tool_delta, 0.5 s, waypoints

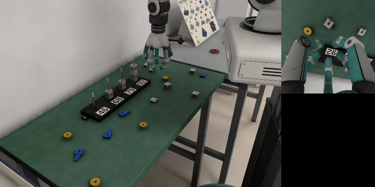R 66 483 1023, 0 100 0, -95 0 -32, 41, tips 0 -28 147, 27 -9 146, 17 23 147, -17 23 147, -27 -9 147. Base. Camera 599, -1 53 85, 100 2 0

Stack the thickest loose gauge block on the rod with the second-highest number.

R529461557500500500500i500500500m500501500r500500500l500500500
